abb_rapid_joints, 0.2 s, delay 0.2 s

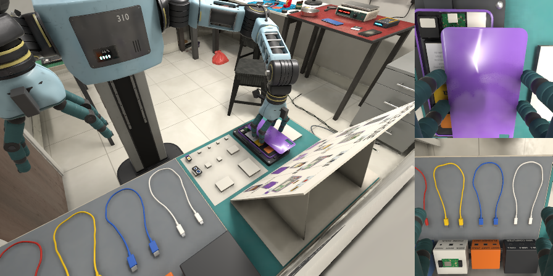R joints 122 46 -103 98 -67 98 141, 463 -198 1046, 0 0 -100, 0 100 0, 112, tips 19 -66 131, 19 66 131, -19 66 131, -19 -66 131. L joints 72 61 -81 94 -100 83 123, 493 324 803, 0 0 -100, 0 100 0, 72, tips 19 44 131, 19 -45 131, -19 -45 131, -19 44 131. Torso joints 623. Base. Camera 809 -123 1297, -59 37 -71, 56 83 -3
T_ROB_R: MoveAbsJ [121.9,46.2,-102.7,98.0,-67.0,97.6,140.9], vmax, fine, tool0;
T_ROB_R: g_MoveTo 111.7;
T_ROB_R: Set_thumb [18.6,-65.8,131.2];
T_ROB_R: Set_index [18.6,65.7,131.2];
T_ROB_R: Set_middle [-18.6,65.7,131.2];
T_ROB_R: Set_ring [-18.6,-65.7,131.2];
T_ROB_L: MoveAbsJ [71.6,60.7,-81.3,93.5,-99.7,83.3,122.7], vmax, fine, tool0;
T_ROB_L: g_MoveTo 72.4;
T_ROB_L: Set_thumb [18.6,44.1,130.7];
T_ROB_L: Set_index [18.6,-44.5,130.8];
T_ROB_L: Set_middle [-18.6,-44.8,131.0];
T_ROB_L: Set_ring [-18.6,44.1,130.9];
Set_torso [623.0];
Set_base [0.0,0.0,0.0];

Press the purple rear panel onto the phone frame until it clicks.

T_ROB_L: MoveAbsJ [71.6,59.3,-81.5,94.2,-100.1,83.4,124.9], vmax, fine, tool0;
T_ROB_L: g_MoveTo 56.8;
T_ROB_L: Set_thumb [18.6,40.7,130.7];
T_ROB_L: Set_index [18.6,-39.3,130.8];
T_ROB_L: Set_middle [-18.6,-40.0,131.1];
T_ROB_L: Set_ring [-18.6,39.2,131.0];
